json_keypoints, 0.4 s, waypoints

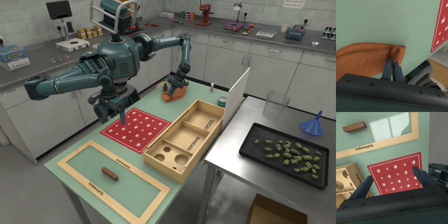R 337 -355 173, 0 0 -100, -100 -1 0, 110. L 302 170 33, -29 -43 -85, -45 -72 52, 6. Base. Camera 982 -828 763, -46 66 -59, 82 57 0
{"right": {"points": [337.6, -355.1, 293.4, 402.5, -354.4, 173.4, 272.5, -355.8, 173.5]}, "left": {"points": [335.9, 222.1, 135.5, 295.7, 160.6, 39.7, 307.6, 179.5, 26.2]}, "base": [0.0, 0.0, 0.000]}

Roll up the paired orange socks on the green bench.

{"right": {"points": [337.1, -355.0, 293.3, 402.1, -354.3, 173.3, 272.2, -356.1, 173.3]}, "left": {"points": [335.9, 221.5, 144.3, 288.3, 147.9, 56.0, 318.9, 196.6, 23.6]}, "base": [0.2, 0.2, 0.000]}
